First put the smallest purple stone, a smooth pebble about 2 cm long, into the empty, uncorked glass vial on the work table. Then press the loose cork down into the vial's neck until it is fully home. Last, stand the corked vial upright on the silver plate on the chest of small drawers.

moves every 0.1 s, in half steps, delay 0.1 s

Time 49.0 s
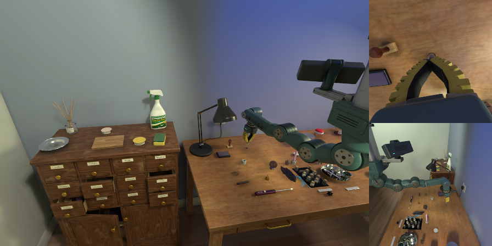C526 R610679547496599513596500527000e626618465

R501490494
R500490498
hold
hold
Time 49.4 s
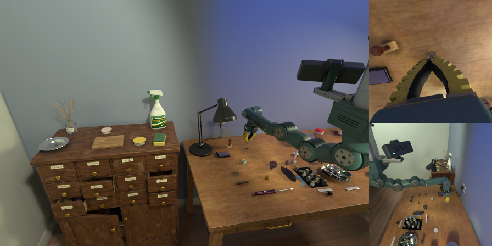C526 R610678546496599511596500527000e626617466

hold
R500498500500500500540
R500498500500500500540
R500498498500500500540
R500504498500500500529
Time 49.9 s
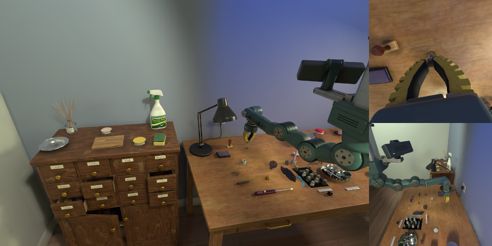C526 R610677546496599511596500527024e626617466

R500522498498500498500
R501540496
R498544498498500500500
R500540498
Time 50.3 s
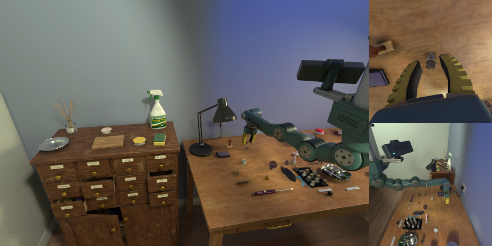C526 R610684545497599510596500527041e625618466

R500522502
hold
hold
hold
